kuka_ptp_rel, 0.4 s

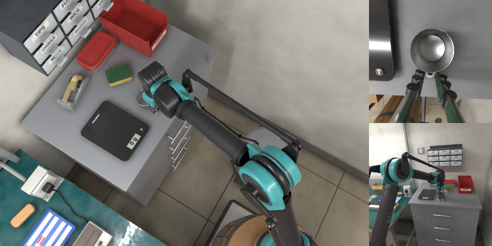R joints 18 34 116 0 90 -9, 881 -263 24, 0 0 -100, -16 -99 0, 23. Camera 554 105 1199, 16 -29 -94, -85 -52 1

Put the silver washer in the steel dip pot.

PTP_REL {A1 -0.07, A2 -1.64, A3 -3.95, A4 0.00, A5 0.00, A6 0.07}
GRIP(21.1)
